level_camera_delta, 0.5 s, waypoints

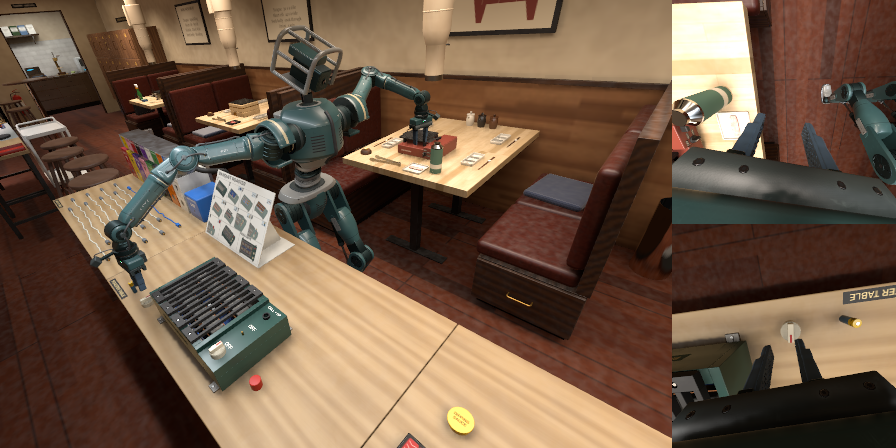R -738 719 840, -5 100 -8, -78 1 62, 31. L 373 592 1643, 0 100 1, -86 0 -52, 52. Base. Camera 814, -5 54 84, 100 9 0

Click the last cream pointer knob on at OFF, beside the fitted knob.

R489517508500519501500 L500500500 B500500500
